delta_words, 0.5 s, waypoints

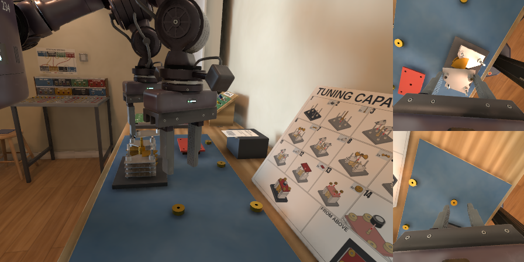R -20 156 334, 0 100 -1, -77 0 -64, 40. L -120 161 542, 0 100 0, -88 0 -48, 69. Base. Camera 1148, 1 29 96, 100 -4 0

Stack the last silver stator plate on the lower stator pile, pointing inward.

R up 1 L left 11 down 1 near 48 cw 18 close 4 B500500500
